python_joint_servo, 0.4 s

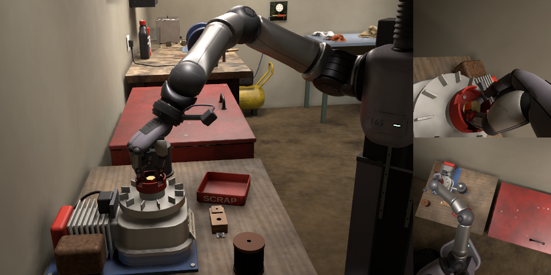R joints 132 41 34 83 94 46 -125, 621 -271 156, 0 0 -100, 95 -30 0, 4, tips 13 27 104, 13 50 105, 6 37 55, -8 34 49. Torso joints 726. Base. Camera 1072 286 502, -70 -63 -35, -66 75 -3
arm.servo_j([2.300, 0.716, 0.589, 1.448, 1.637, 0.796, -2.180])
arm.gripper.move(0.004)
arm.move_thumb(0.013, 0.027, 0.104)
arm.move_index(0.013, 0.050, 0.105)
arm.move_middle(0.006, 0.037, 0.055)
arm.move_ring(-0.008, 0.034, 0.049)
torso.move(0.726)
base.move(0.000, 0.000, 0.000)

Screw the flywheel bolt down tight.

arm.servo_j([2.305, 0.635, 0.553, 1.431, 1.614, 0.884, -1.927])
arm.gripper.move(0.000)
arm.move_thumb(0.016, 0.053, 0.092)
arm.move_index(0.018, 0.025, 0.093)
arm.move_middle(0.006, 0.037, 0.053)
arm.move_ring(-0.008, 0.035, 0.048)
